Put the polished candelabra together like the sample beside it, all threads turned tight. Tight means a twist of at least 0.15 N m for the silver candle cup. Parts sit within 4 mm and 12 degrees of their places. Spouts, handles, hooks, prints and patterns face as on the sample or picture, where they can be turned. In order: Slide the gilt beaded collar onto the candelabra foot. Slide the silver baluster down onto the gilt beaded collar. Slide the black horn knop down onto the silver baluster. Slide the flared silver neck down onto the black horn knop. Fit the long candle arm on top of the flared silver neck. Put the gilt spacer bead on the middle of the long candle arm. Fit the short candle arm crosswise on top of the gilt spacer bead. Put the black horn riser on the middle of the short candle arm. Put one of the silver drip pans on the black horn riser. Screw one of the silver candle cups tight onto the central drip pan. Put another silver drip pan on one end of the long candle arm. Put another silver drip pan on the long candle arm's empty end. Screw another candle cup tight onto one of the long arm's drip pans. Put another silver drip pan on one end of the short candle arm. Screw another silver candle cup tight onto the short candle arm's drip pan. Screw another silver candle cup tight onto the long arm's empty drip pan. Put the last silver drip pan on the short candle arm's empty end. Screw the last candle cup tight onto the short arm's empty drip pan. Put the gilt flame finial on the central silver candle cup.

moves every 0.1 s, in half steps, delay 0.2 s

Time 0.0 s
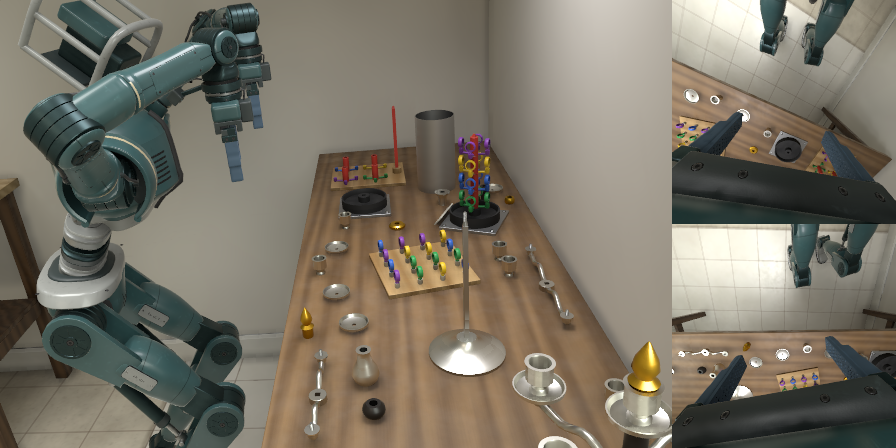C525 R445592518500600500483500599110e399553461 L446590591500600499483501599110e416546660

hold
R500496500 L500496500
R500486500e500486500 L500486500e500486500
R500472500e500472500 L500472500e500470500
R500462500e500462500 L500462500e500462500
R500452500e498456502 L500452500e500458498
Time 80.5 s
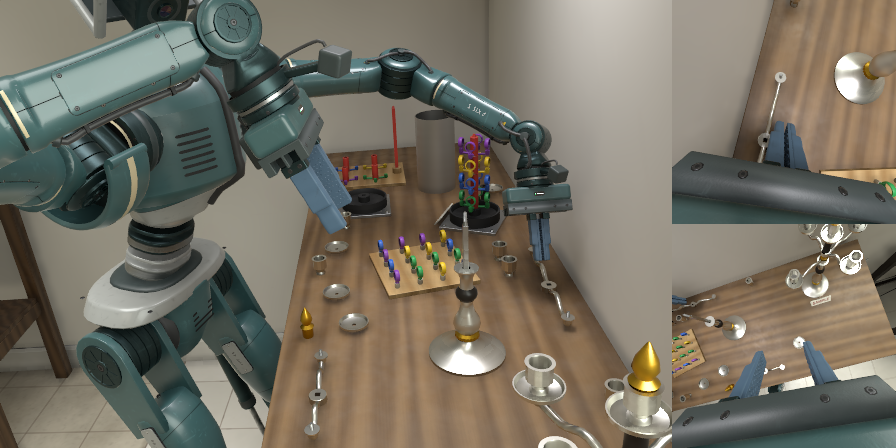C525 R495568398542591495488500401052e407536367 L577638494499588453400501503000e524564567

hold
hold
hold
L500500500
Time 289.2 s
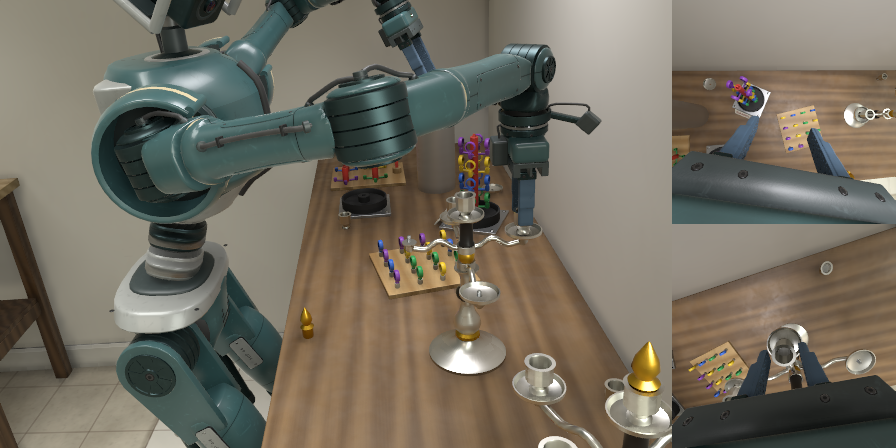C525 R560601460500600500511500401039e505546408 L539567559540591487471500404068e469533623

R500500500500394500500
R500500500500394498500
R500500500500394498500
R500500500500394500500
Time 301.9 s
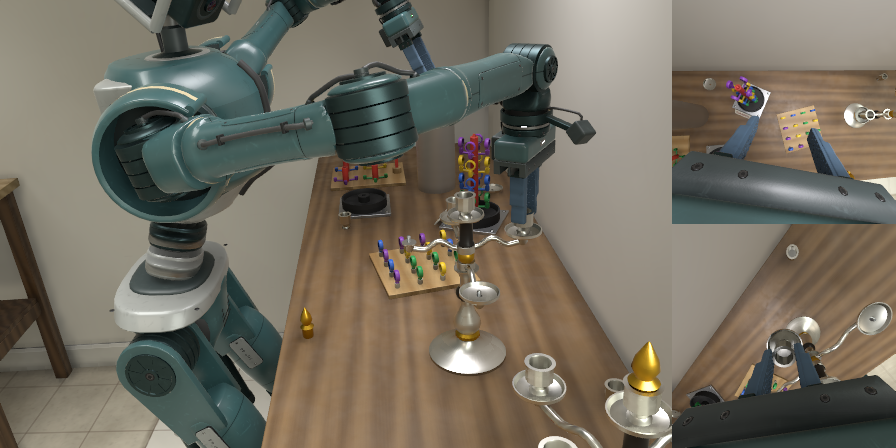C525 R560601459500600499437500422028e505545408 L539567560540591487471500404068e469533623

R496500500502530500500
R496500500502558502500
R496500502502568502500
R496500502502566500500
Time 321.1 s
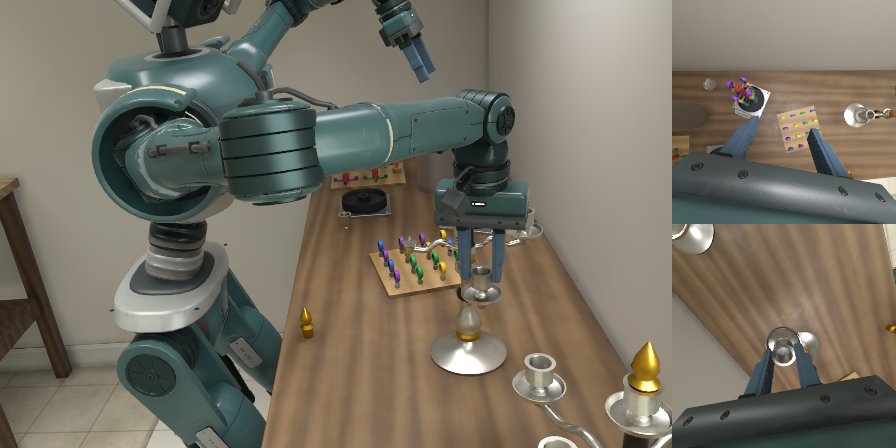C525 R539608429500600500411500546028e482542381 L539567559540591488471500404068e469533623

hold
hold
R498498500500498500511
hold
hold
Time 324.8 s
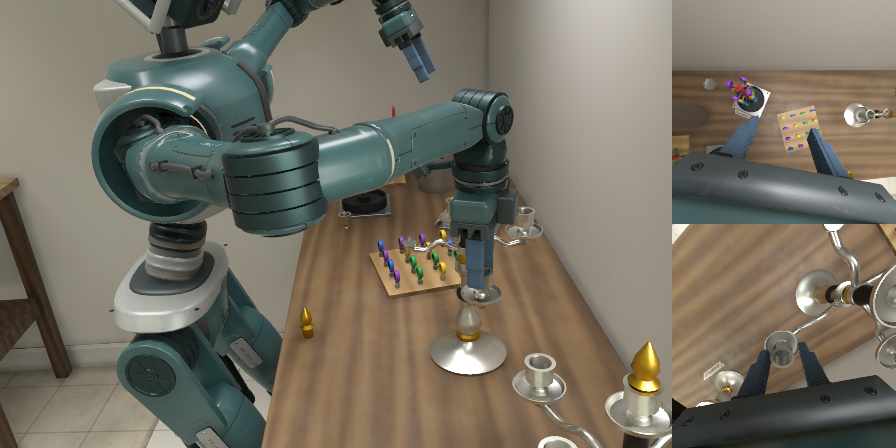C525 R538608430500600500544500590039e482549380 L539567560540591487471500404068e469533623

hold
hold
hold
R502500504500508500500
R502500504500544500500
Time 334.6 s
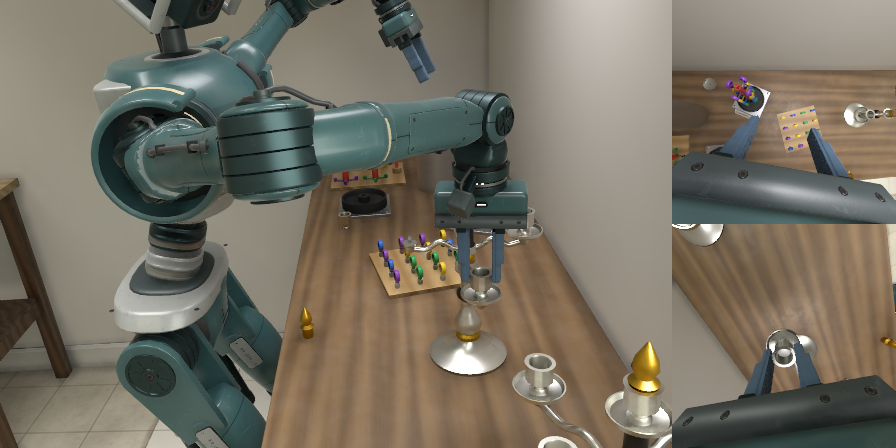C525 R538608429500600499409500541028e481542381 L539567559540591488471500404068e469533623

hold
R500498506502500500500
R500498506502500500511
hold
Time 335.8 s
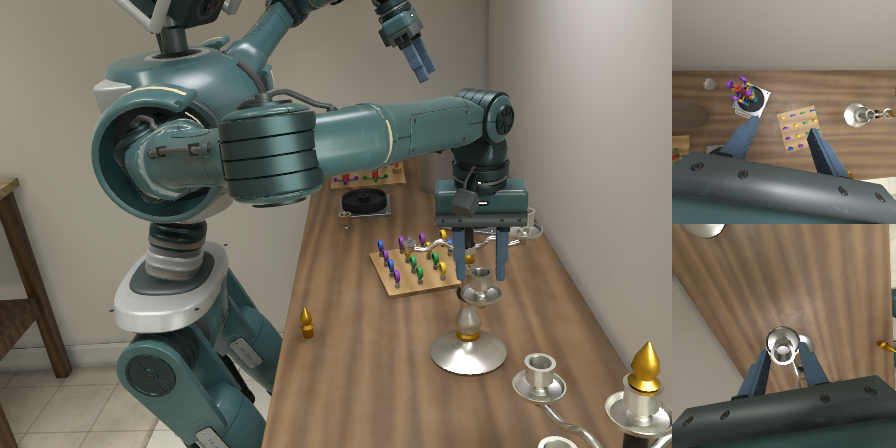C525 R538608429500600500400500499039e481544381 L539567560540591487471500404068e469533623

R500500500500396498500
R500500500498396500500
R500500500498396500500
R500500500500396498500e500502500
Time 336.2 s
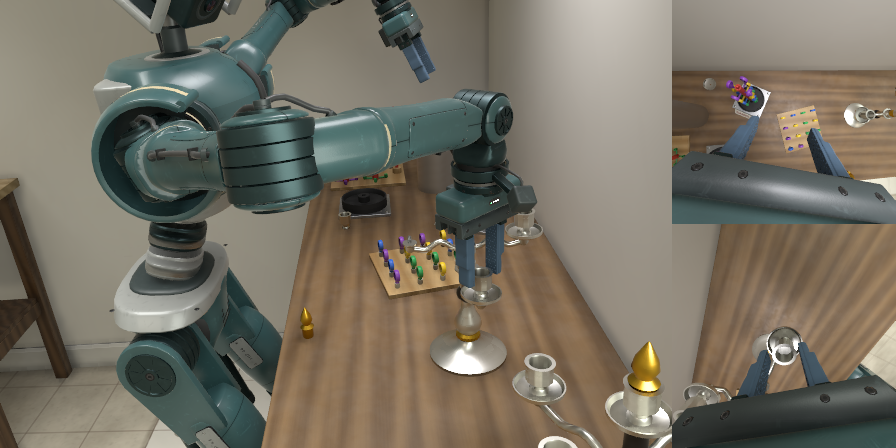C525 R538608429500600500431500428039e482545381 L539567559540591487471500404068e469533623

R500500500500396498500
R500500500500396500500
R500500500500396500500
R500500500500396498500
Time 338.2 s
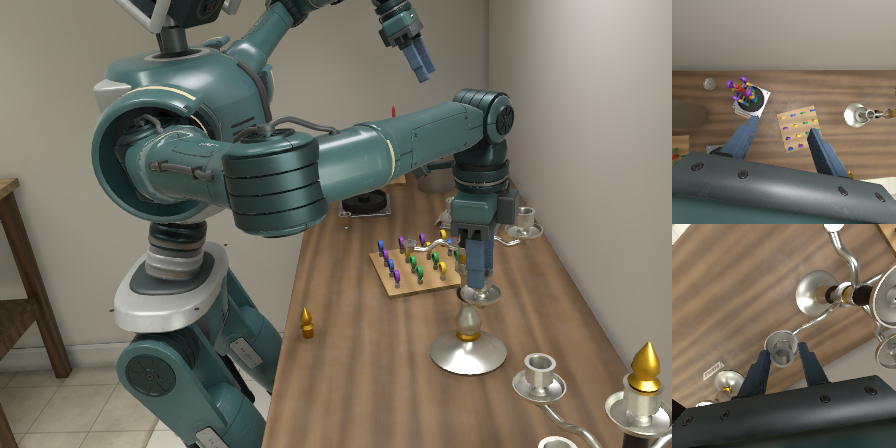C525 R538608430500600500543500590039e482549380 L539567560540591487471500404068e469533623

hold
hold
hold
hold
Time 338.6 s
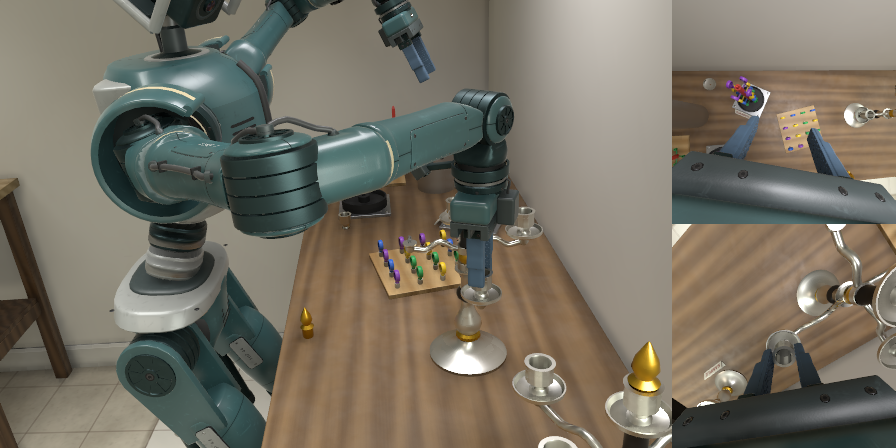C525 R538608429499600500543500590028e482549380 L539567559540591488471500404068e469533623

hold
R502500504500508498500
R502500504500542500500
R502500504500580500500
R502500504500596500500e500490502
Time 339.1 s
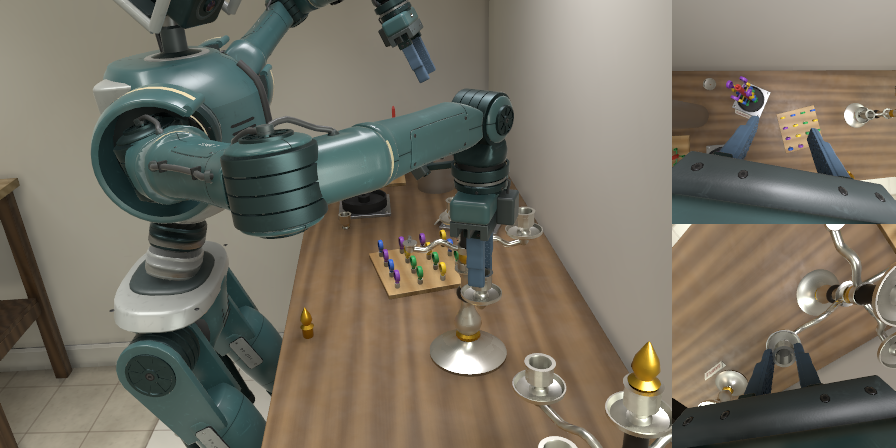C525 R538608429500600500550500587028e482549380 L539567559540591488471500404068e469533623

R502500504500598500500
R500500504500600500500
R500500502502600502500
R500500502502600502500
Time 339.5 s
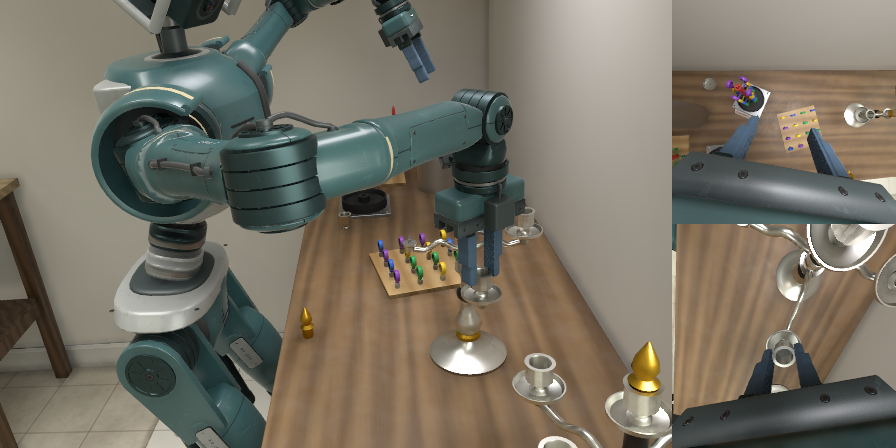C525 R538608429500600500594500534028e482548380 L539567559540591488471500404068e469533623

R500500502502600502500e502490504
R500500502500600502500
R498500502500598502500
R498500502502598502500
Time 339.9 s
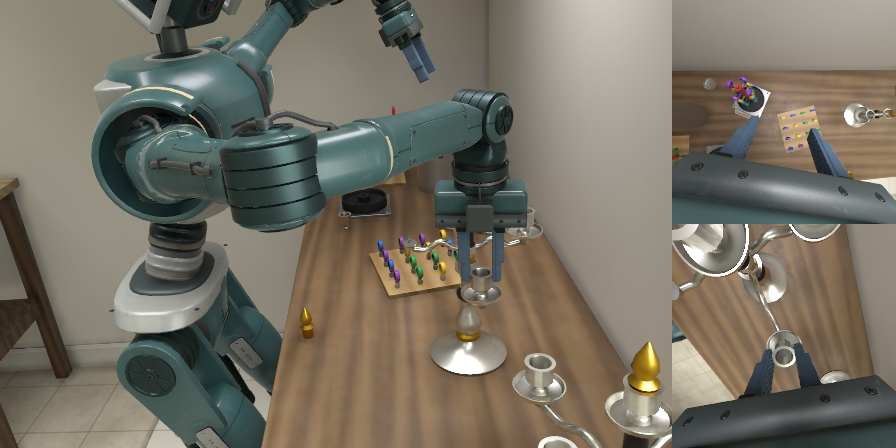C525 R538608429501600500591499459028e482547380 L539567559540591488471500404068e469533623

R498500504502600502500
R498500504502600502500e500492502
R498500504504598502500
R498500504504598502500
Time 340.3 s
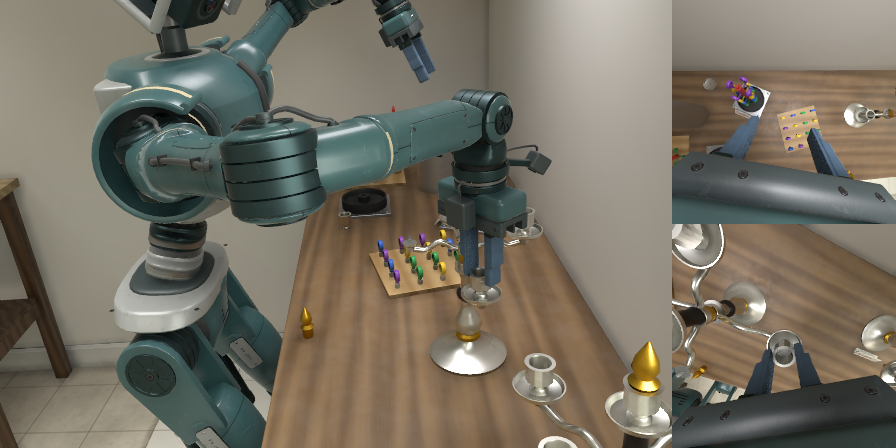C525 R539608429501600499538499407028e482546380 L539567559540591488471500404068e469533623

R496500504504598502500
R496500504504598502500e500492502
R498500506504592502500
R498500506504556500500
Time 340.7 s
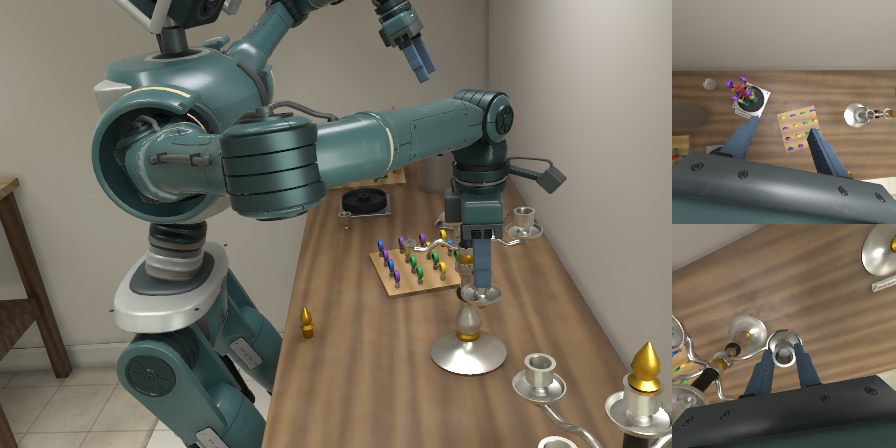C525 R538608429500600499464499407028e482545381 L539567559540591488471500404068e469533623

R498500506504518500500
hold
R498500506502500500500
hold
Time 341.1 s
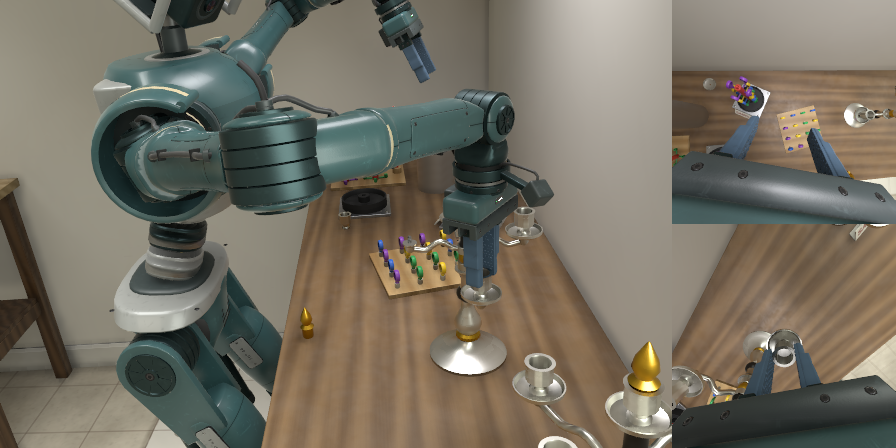C525 R538608429500600499434499424028e482544381 L539567559540591488471500404068e469533623

hold
R498500506502528500500
R498500506502558500500
R498500506502568500500
R498500506502564500500
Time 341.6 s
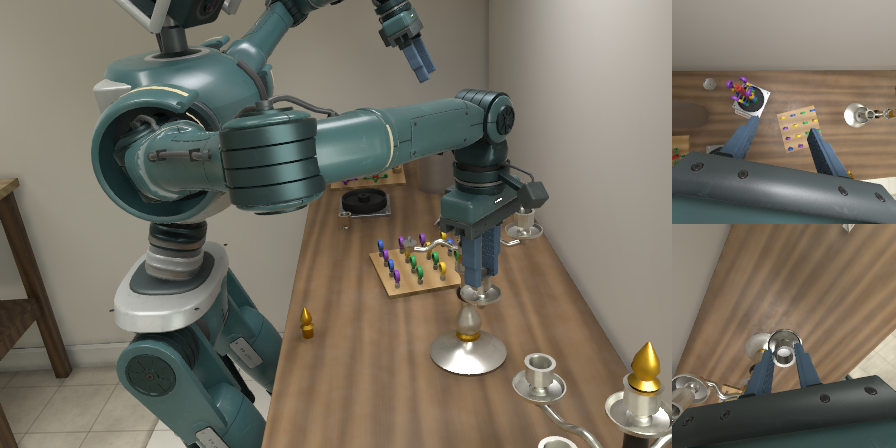C525 R538608429500600499420499440028e482544381 L539567559540591488471500404068e469533623

R500500506502540500500
R502500504502516500500
hold
hold
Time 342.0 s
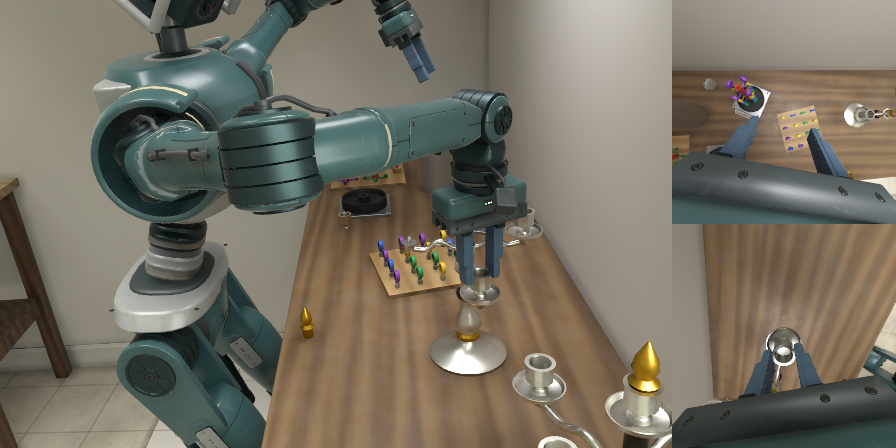C525 R538608429500600499406500466029e482544381 L539567559540591488471500404068e469533623

R502500502502504500515
hold
R502500502500502500500
hold
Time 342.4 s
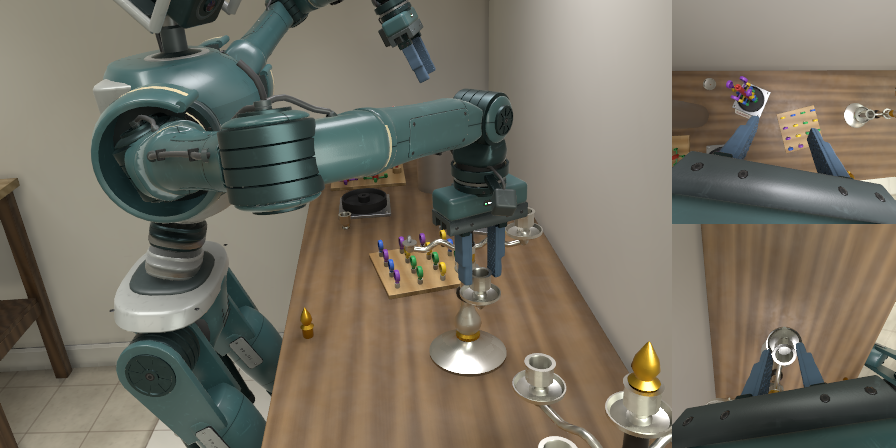C525 R538608430500600500406500467042e482544380 L539567560540591487471500404068e469533623

hold
hold
R498470498e494484500 L522500529500494498500
R496442498500498500500e490474501 L544500560500486498500
R496444500496488498500 L555502579498482498500
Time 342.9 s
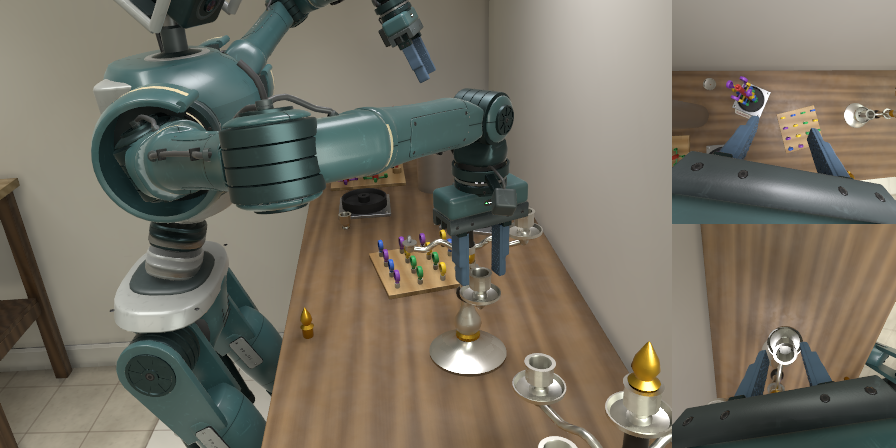C525 R538607430500600500405500467044e481543381 L540567560541590488471500404068e468533623

R498458500492476496500 L559500585500482496500
R498468498492470496500 L561500585500480496500
R498474498492468494500 L563500586500480496500
R496476498492466494500 L563500588500480496500
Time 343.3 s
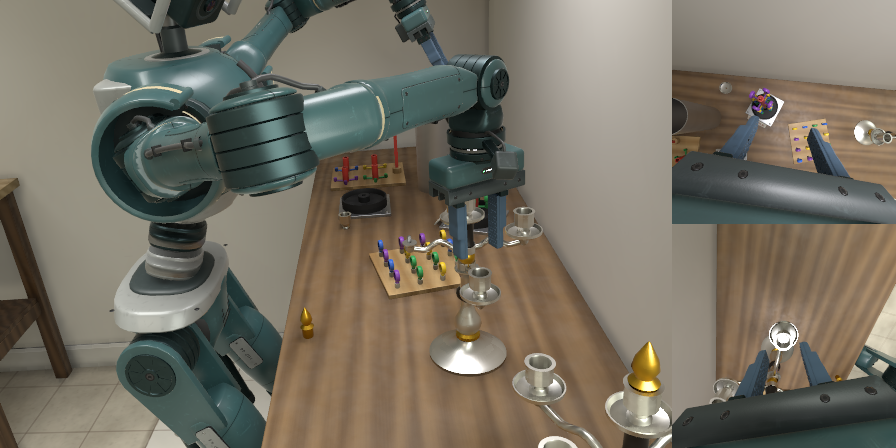C525 R537596429502600497410500456044e480539381 L552567578544590493484500401068e468537625

R498476500492466494500 L563502586500480496500e514494491
R498476500492466494500 L563508586502480496500
R498476500492466492500 L561514585502480496500
R498474498494466492500 L557536579502480496500
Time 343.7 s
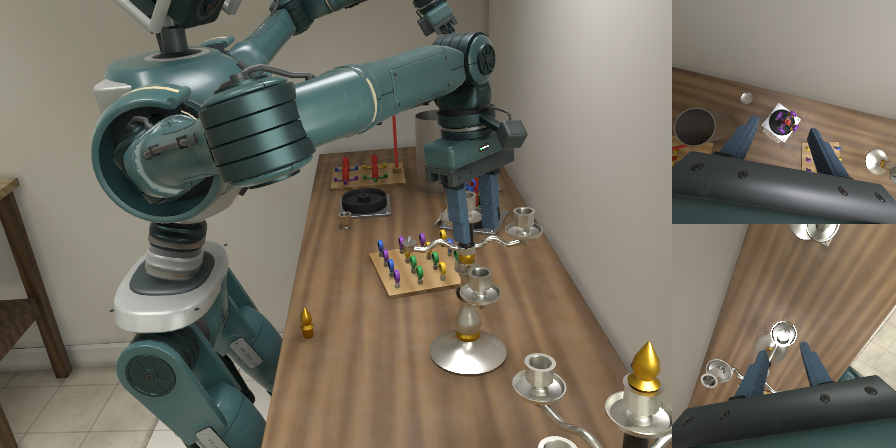C525 R537590429507599492425500434044e479537381 L566568597547588499500499400068e472536623

R496474500494466492500 L550556569502480494500
R498476500494466492500e486490495 L541576556502480494500
R498476502494466492500 L531588542502480496500
R496474502495468490500 L522598531502480496500
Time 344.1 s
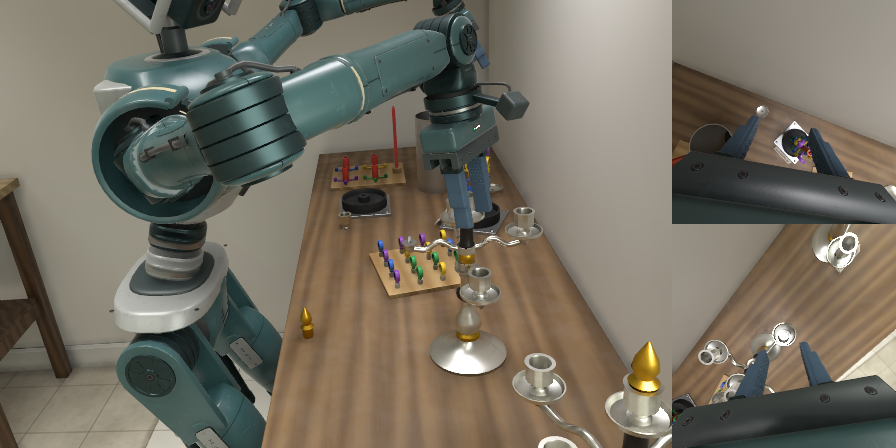C525 R536584429516598489445500417044e476536380 L578577614549587507515500401068e477540621

R498474502497468490500 L515600523502480494500
R498476502497466490500 L511602519502480496500
R498476502497466490500 L513602519502480496500
R498474502497466490500 L513602519502482496500
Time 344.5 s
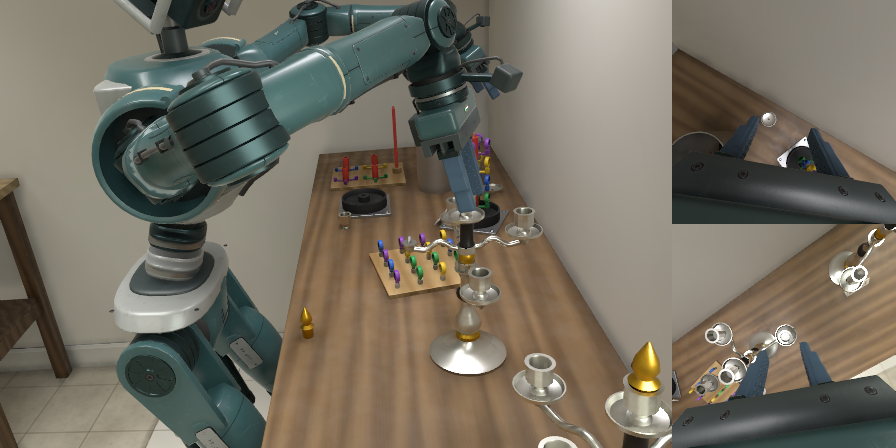C525 R536579430525596492468500405044e472536377 L582599621550585516530500405068e481546621

R498474504497466490500 L511602519502482496500
R496474504499466490500 L511602519502480496500e529546484
R496474504501468490500 L513600519502480496500e531552480
R496478504499470490500 L511596519502482496500e535544474
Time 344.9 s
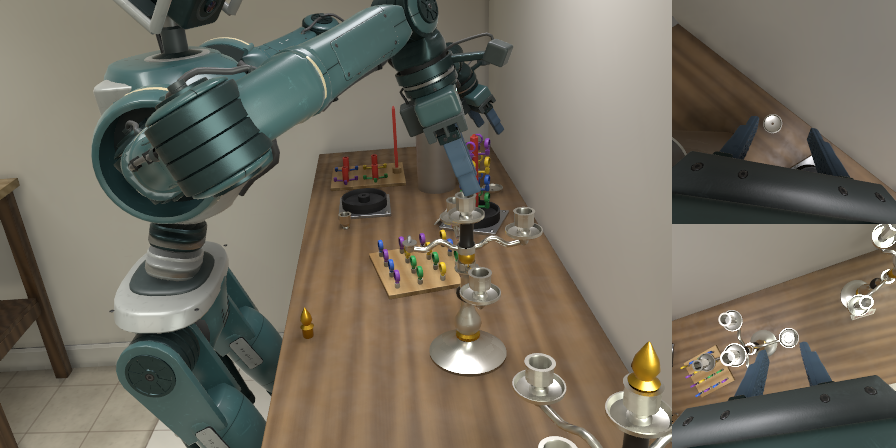C525 R535573430534594498494500400044e468537375 L585622625549584524544500410068e487555618

R498480504500472492500 L509588518504484496500e532540470
R498482504502478494500 L507568514502486498500
R498488502502484496500 L507546510502490498500
R498494500 L504522504
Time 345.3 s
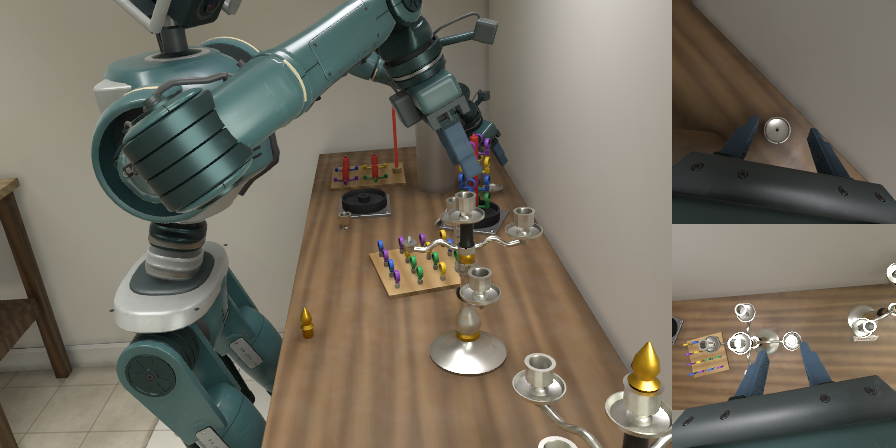C525 R535568431540591507517500401044e465539373 L587643629547582531555500417068e495565612

R500498500500498498500 L500506502
hold
hold
hold
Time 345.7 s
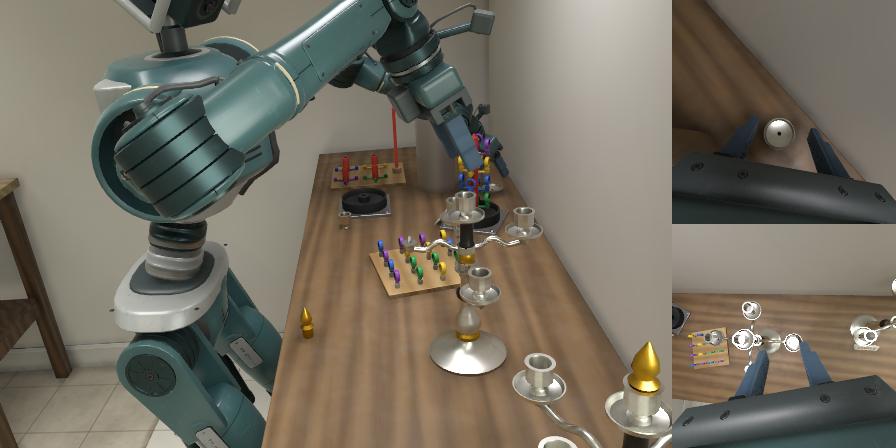C525 R534567431541591509522500402044e464539372 L588648630547582533558500419068e496567610

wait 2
L500522500
L500544500
L500544500500500502500
L500534500
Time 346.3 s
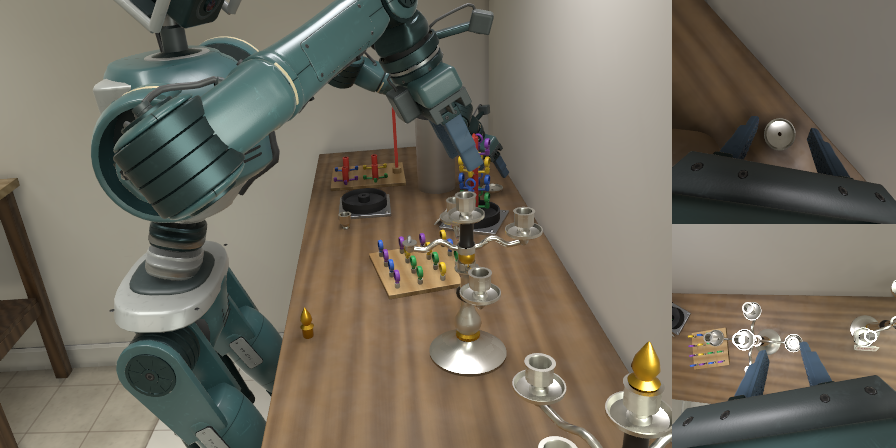C525 R534567431542590509522500402044e464539372 L588651630547582533558500419068e497569609

L500524500
L500518500
L500510500
hold
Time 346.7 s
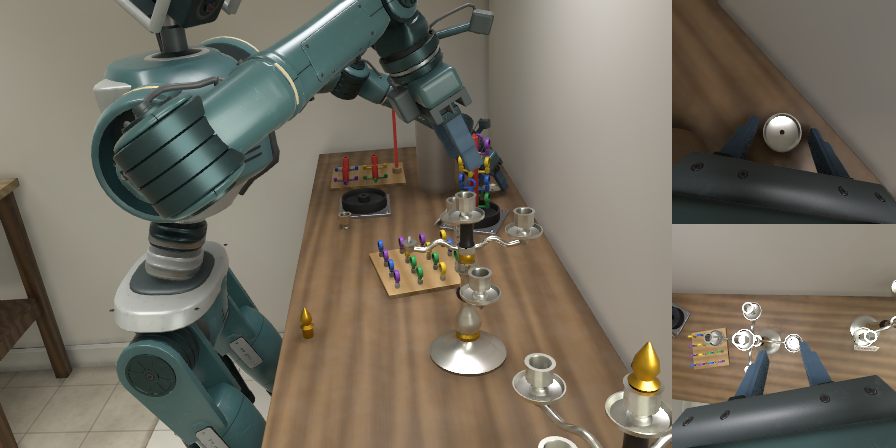C525 R534567431542591509522500402044e464539372 L588658630546582533558500419068e498574606

hold
L500500500500500500460
L500500500500500500460
L500500500500500500460
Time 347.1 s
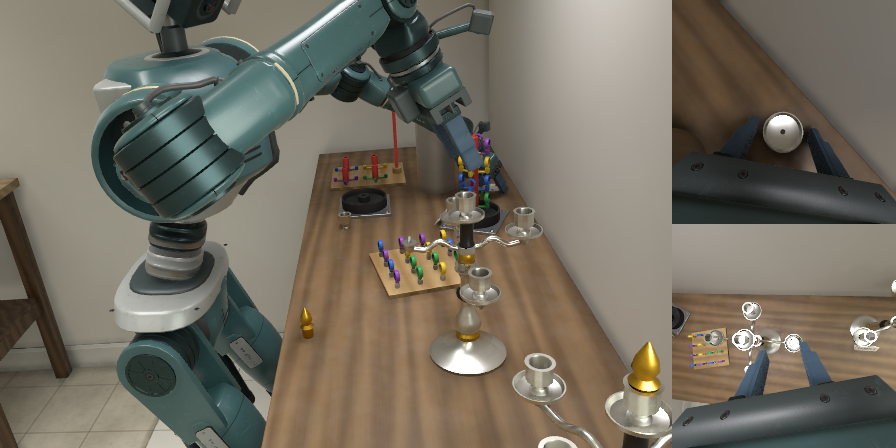C525 R534567431542591509522500402044e464539372 L588659630546582533558500419068e499574606

L500500500500500500460
L500498500500500500490
L500498500500500500490
L500500500500500500490
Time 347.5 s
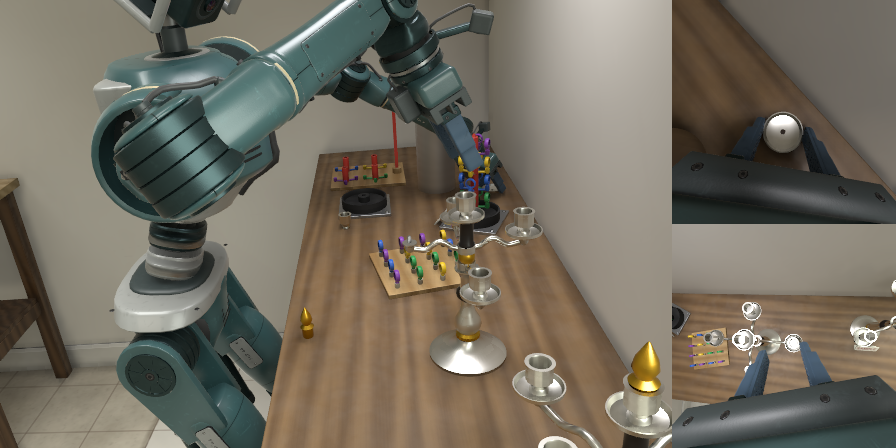C525 R534567431541591509522500402044e464539372 L588659630546582533558500419053e498574606

hold
L500500500
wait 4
L500470500
L500440500
L500430500498502500500
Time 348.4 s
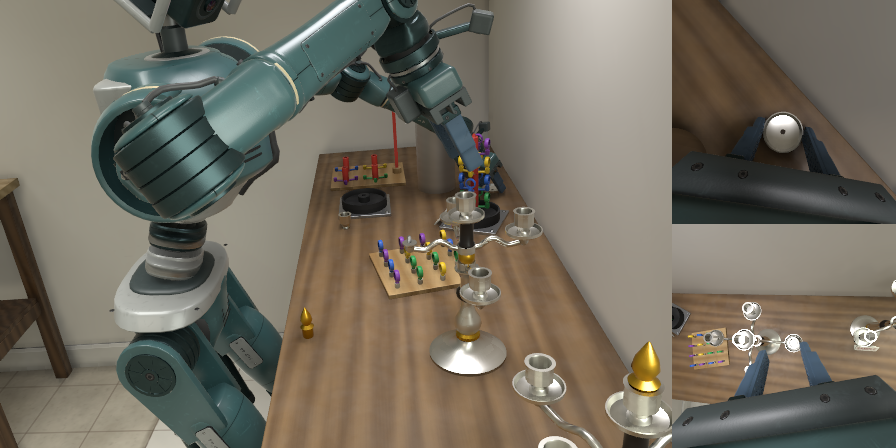C525 R534567431541591509522500402044e464539372 L588658630546582533558501418053e498572607

L500428498498506500500
L502418498500508500500
L502406498500512500500
L502398498500514500500e471454524
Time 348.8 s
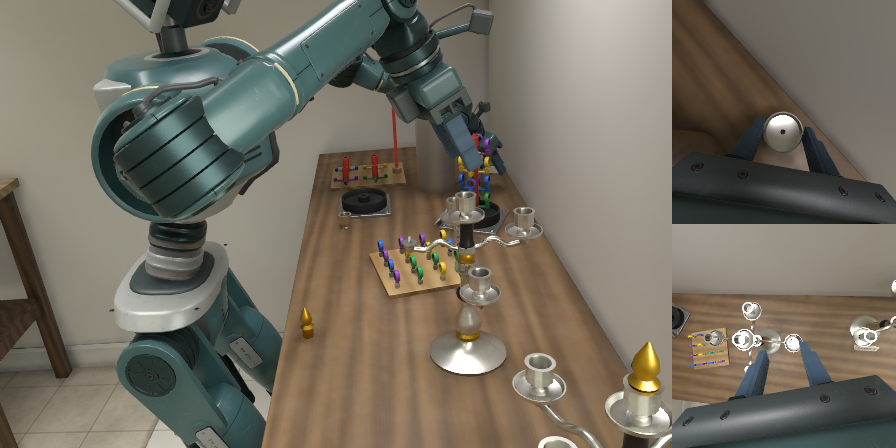C525 R534567431541591509522500402044e464539372 L588642630547582532555500417053e493563613

L500394498500514500500e473452520
L500394498500514500500
L502394498498514500500
L502394498498514500500
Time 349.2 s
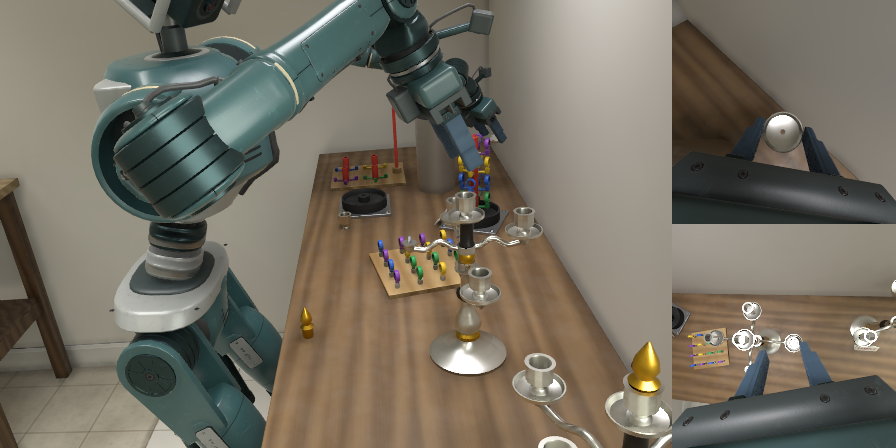C525 R534567431541591509522500402044e464539372 L588619630551582527547500412053e487553618

L502394500500514500500
L502394498500514500500
L502394498500514500500
L502392498500516500500
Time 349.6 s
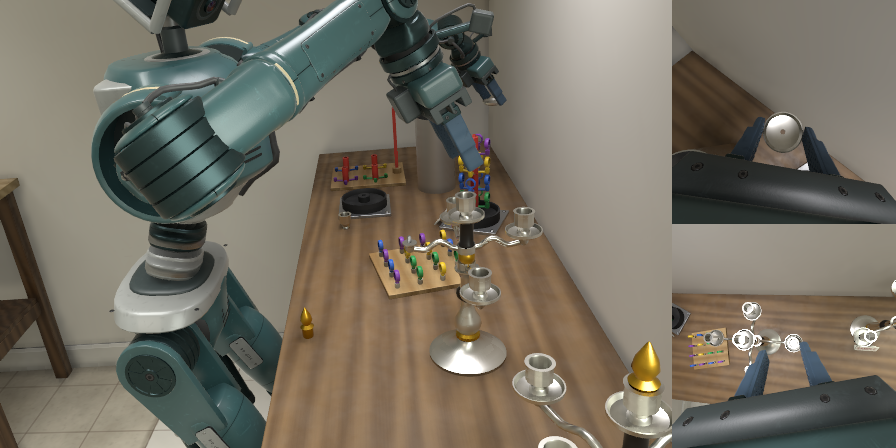C525 R534567431542591509522500402044e464539372 L589595629553582521537500407053e483547619

L502394496500516500500
L497396490500514500500e507460484
L493396482500514500500e505456482
L484406465500514500500
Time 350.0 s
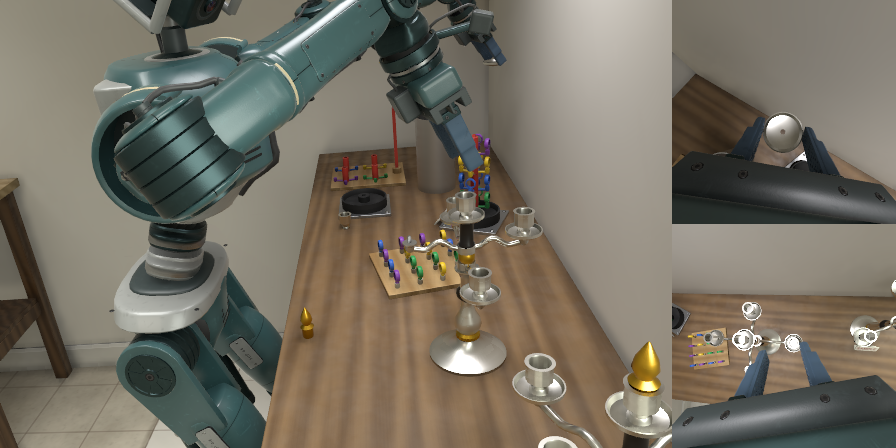C525 R534567431541591509522500402044e464539372 L589571629555582514525500403053e484540617

L473420443500514500500
L464444424500514500500
L457466410500514500500
L452486405500514500500
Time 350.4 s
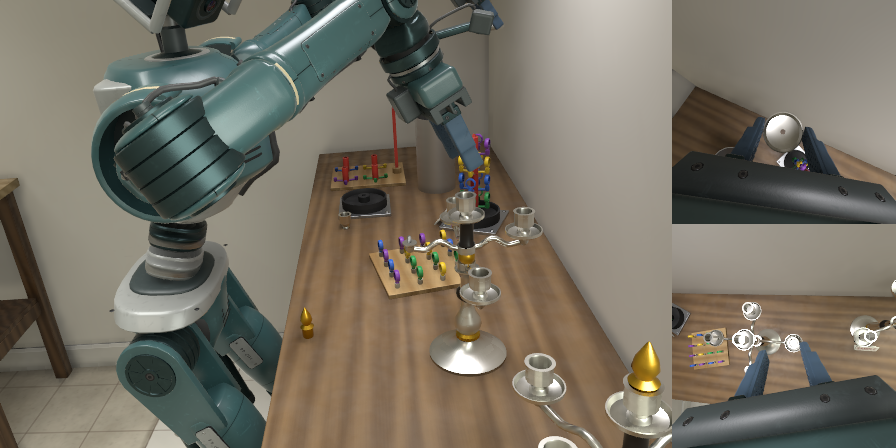C525 R534567431541591509522500402044e464539372 L584551619557582508515500401053e481533616

L452498403498514500500
L452502403498514502500e480496509
L452500403500514502500e484492505
L450500401500514500500e490494503
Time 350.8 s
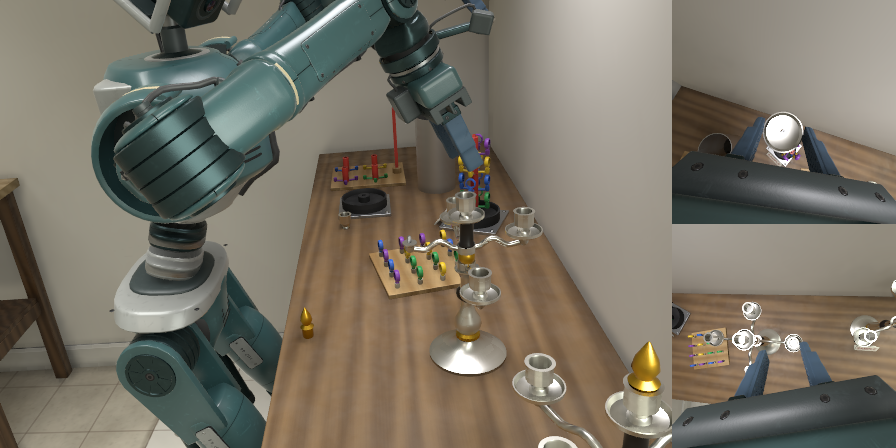C525 R534567431541591509522500402044e464539372 L574548597558582502504500400053e476533620

L450502401498516500500e494492500
L452502403498516500500
L452500403500514500500
L452500401500514502500
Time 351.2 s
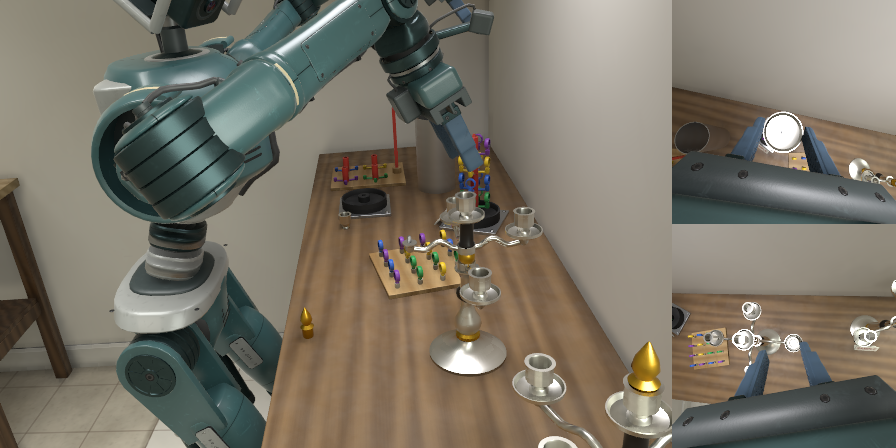C525 R534567431542591509522500402044e464539372 L562548576557582496492500400053e474531620

L452498401498514502500
L452500403498514500500e511474477
L452500403500516500500e512468473
L450498403500516500500e516468469
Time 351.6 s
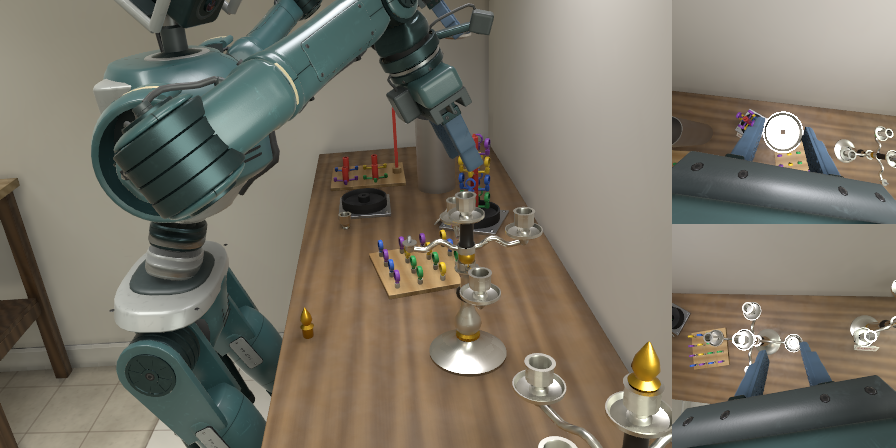C525 R534567431541591509522500402044e464539372 L552548554556582489482500402053e477526616

L450498403498514500500e520468465
L452498403498514500500e522466459
L452498403500516500500e521464453
L450498401500516500500
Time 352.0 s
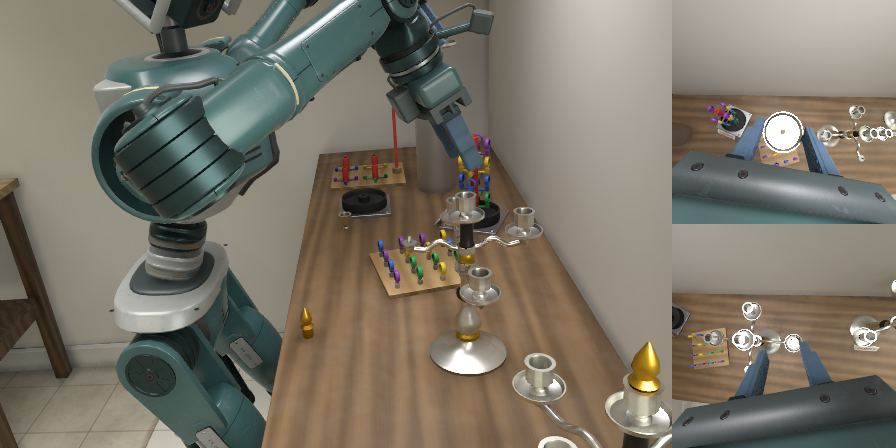C525 R534567431542591509522500402044e464539372 L540548532555582483471500404053e481518607

L450498403500514500500
L452500403500514500500
L452500403498516500500
L450500403498516500500e512466429
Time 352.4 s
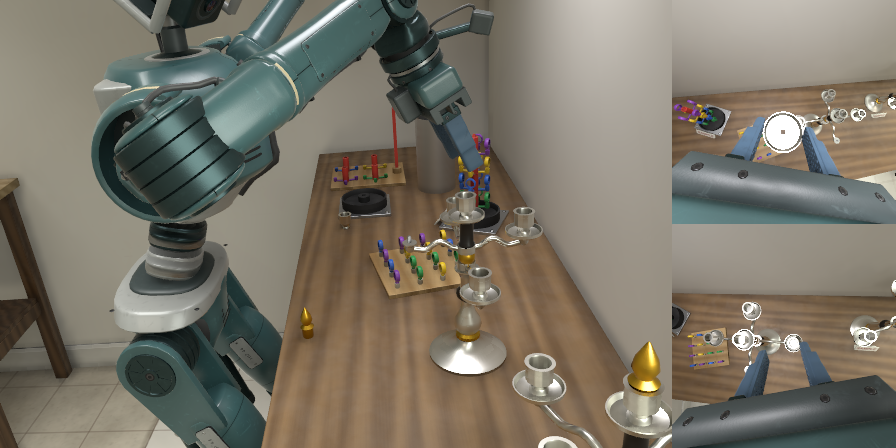C525 R534567431541591509522500402044e464539372 L529548510552582478460500408053e486511594

L450500403500514500500
L450506403500514500500
L452518407498516500500
L459542418498516498500
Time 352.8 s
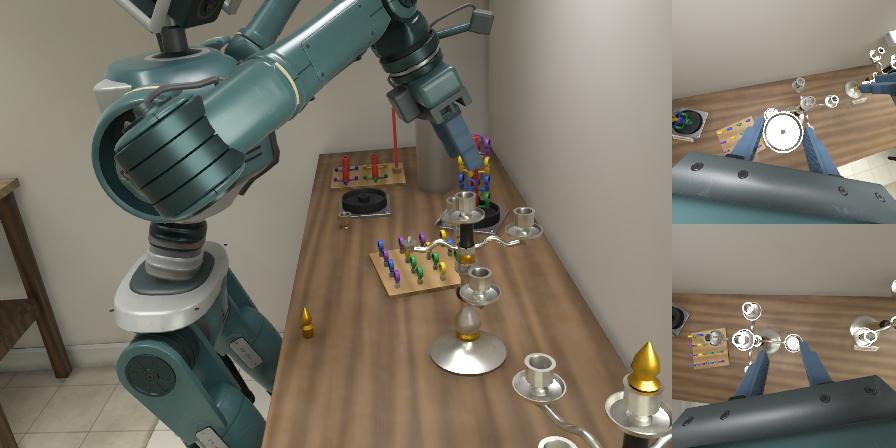C525 R534567431542591509522500402044e464539372 L518549488549582472450500413053e489504577

L466566430500514498500
L477586451500514500500e519510451
L486600473498516500500e524520469
L493606490498516500500e529526480
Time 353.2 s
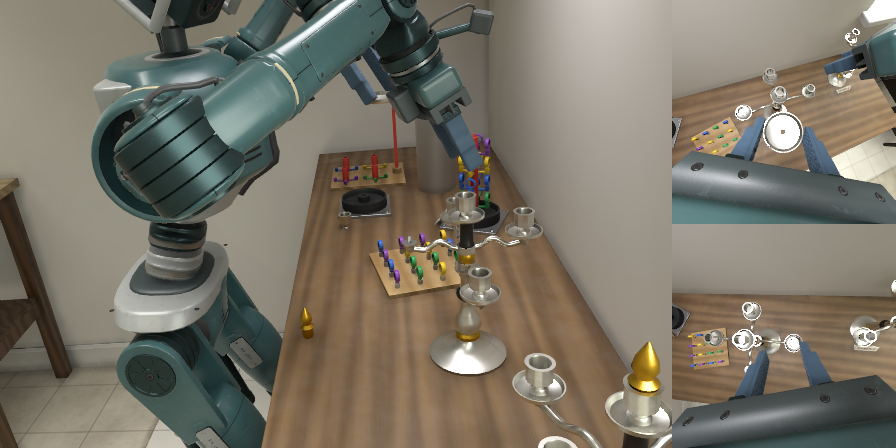C525 R534567431542591509522500402044e464539372 L509560471546582466441500419053e493504563

L498606496500514500500
L500602498500514500500
L498594498500512500500
L498572500500510500500
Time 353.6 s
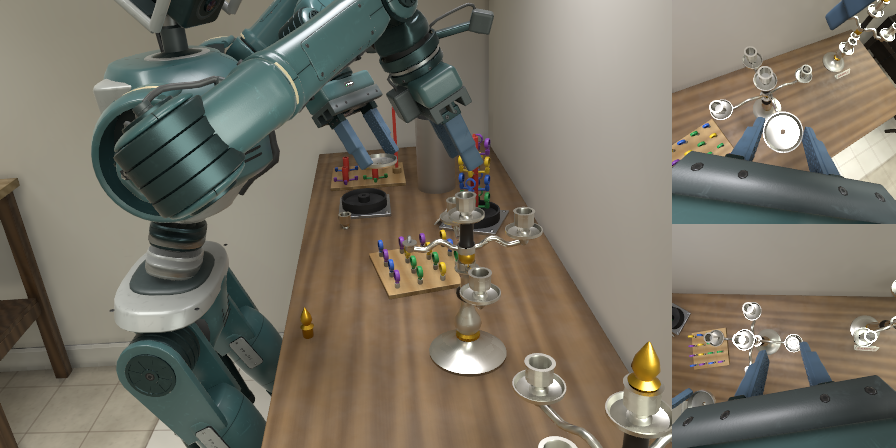C525 R534567431542591509522500402044e464539372 L508583468542582461432500427053e500511558

L498548500500506500500e515520487
L500524502e506508494
L500508500500502500500e500502498
hold
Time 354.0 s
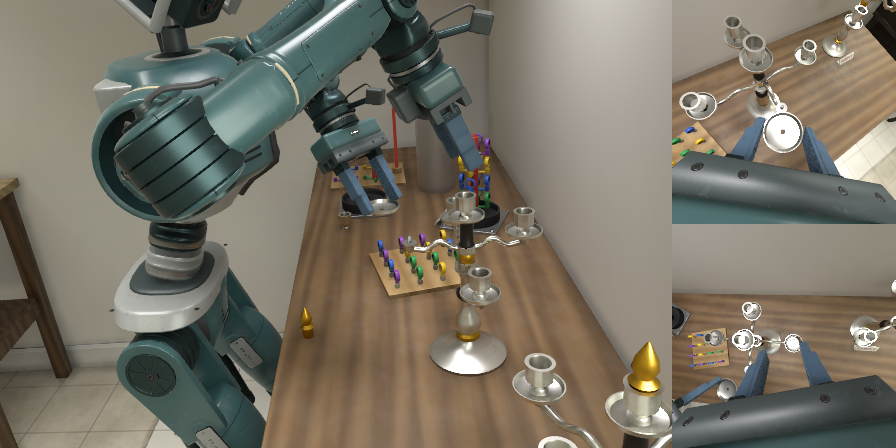C525 R534567431541591509522500402044e464539372 L508598468539582458427500431053e504516555

hold
hold
hold
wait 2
L517506487
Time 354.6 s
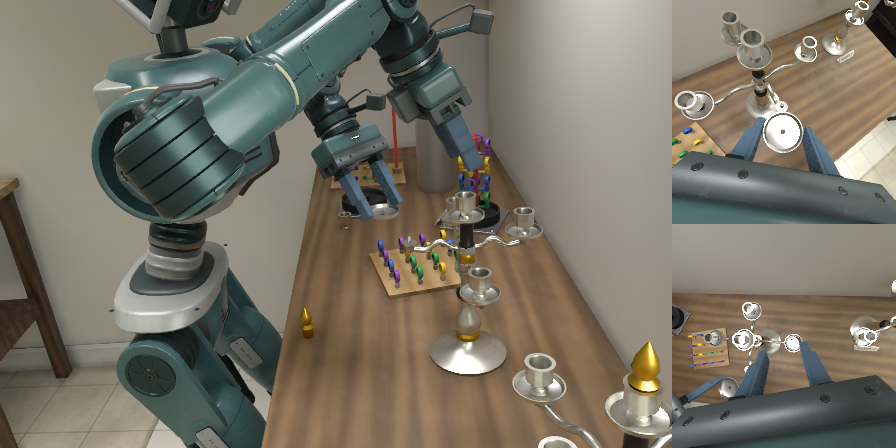C525 R534567431542591509522500402044e464539372 L508598468539582458427500432053e504516555

L535512474
L538512470
L535512474
L523514483
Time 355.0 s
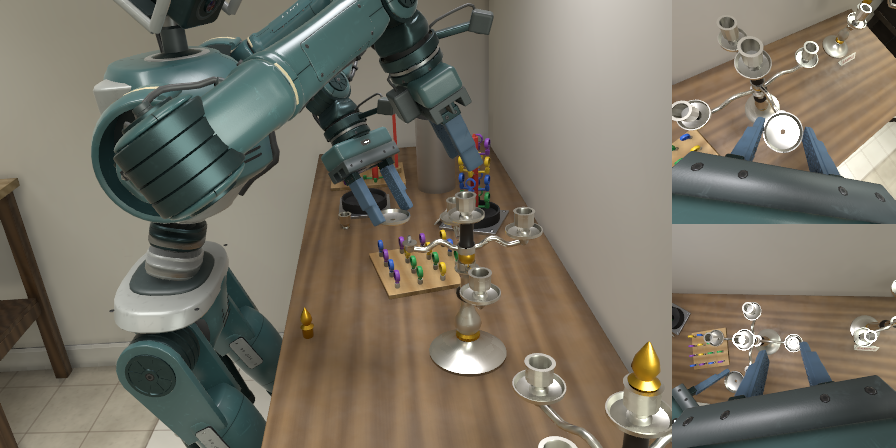C525 R534567431541591509522500402044e464539372 L514600463539582458427499432053e506519552

L512516491
L504516496
L500514498
hold
